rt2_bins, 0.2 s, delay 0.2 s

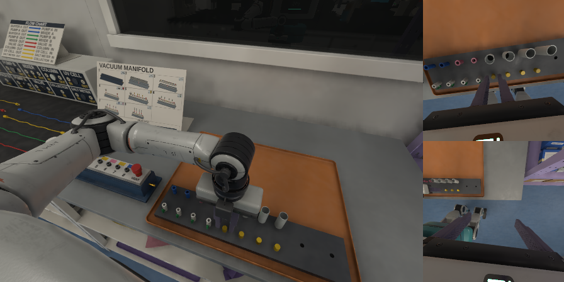R 307 -316 405, 0 0 -100, 0 -100 0, 128. L 342 98 61, 0 0 -100, 14 -99 0, 24. Base. Head 27 42. Camera 145 38 534, 66 34 -67, 45 -89 0

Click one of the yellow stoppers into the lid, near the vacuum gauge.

0 128 128 128 128 128 128 0 128 129 119 128 128 128 206 128 128 128 128 128
